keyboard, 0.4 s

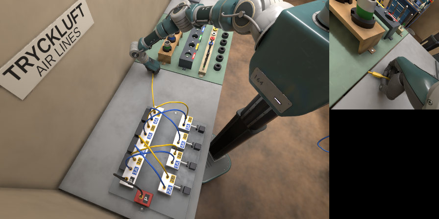R -65 818 743, -9 99 9, 99 10 -5, 0, tips 18 36 107, 19 53 109, 6 43 74, -10 40 66, -21 39 59. Base. Camera 821, 1 88 48, 100 -2 0

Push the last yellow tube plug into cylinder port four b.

> a1 r8 thumb 0 2 -1 index 0 -1 -1 middle 0 0 -4 ring 0 0 -5 little 1 -1 -4
